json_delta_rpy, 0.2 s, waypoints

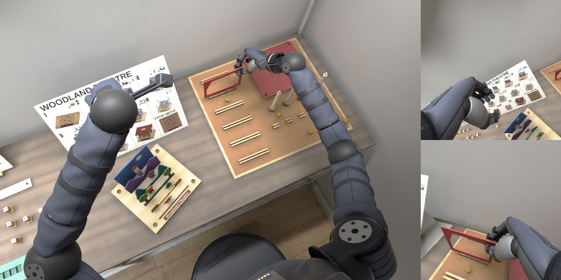R 681 -387 156, 20 47 -86, 97 -22 11, 0, tips 15 40 124, 23 53 125, 5 53 125, -10 41 57, -22 41 51. L 610 25 446, 0 0 -100, -100 0 0, 30, tips 15 -24 124, 21 -69 126, 4 -69 125, -12 -70 122, -27 -72 109. Base. Camera 249 27 1083, 28 -19 -94, -56 -83 0

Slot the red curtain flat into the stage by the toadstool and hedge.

{"right": {"position": {"x": -30.2, "y": 29.0, "z": 8.8}, "rotation": {"roll": 0.7, "pitch": 0.1, "yaw": 2.5}, "thumb": {"thumb_x": 2.5, "thumb_y": 18.1, "thumb_z": -7.1}, "index": {"index_x": -2.1, "index_y": -9.9, "index_z": -4.0}, "middle": {"middle_x": -0.2, "middle_y": -8.5, "middle_z": -4.4}, "ring": {"ring_x": 0.0, "ring_y": 2.0, "ring_z": -1.0}, "little": {"little_x": 0.7, "little_y": -0.7, "little_z": 0.5}}, "left": {"position": {"x": -0.6, "y": 0.1, "z": 0.3}, "grip": 0.30, "thumb": {"thumb_x": 0.1, "thumb_y": 0.0, "thumb_z": 0.0}, "index": {"index_x": 0.0, "index_y": -0.2, "index_z": 0.0}, "middle": {"middle_x": 0.0, "middle_y": 0.1, "middle_z": 0.0}, "ring": {"ring_x": 0.0, "ring_y": 0.1, "ring_z": 0.0}, "little": {"little_x": 0.1, "little_y": 0.2, "little_z": 0.0}}}
